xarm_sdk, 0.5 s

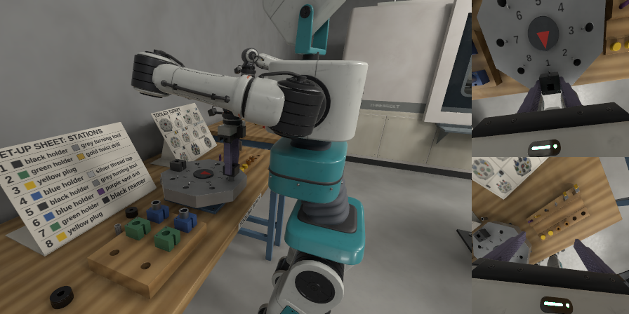R 403 -339 267, 6 5 -100, -62 -78 -8, 128. L 305 -20 133, 0 0 -100, 3 -100 0, 46. Base. Camera -45 691 472, 40 -85 -35, -90 -43 2
right.set_servo_cartesian([402.6, -339.4, 267.4, -175.6, -1.0, -38.6])
right.set_gripper_position(850)
left.set_servo_cartesian([305.0, -19.8, 133.4, -180.0, 0.0, 1.4])
left.set_gripper_position(303)
base.move(0.0, 0.0, 0.0)

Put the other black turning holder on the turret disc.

right.set_servo_cartesian([402.3, -339.3, 267.6, -175.6, -1.0, -38.6])
left.set_servo_cartesian([305.2, -19.6, 112.5, -179.9, -0.1, 1.5])
left.set_gripper_position(237)
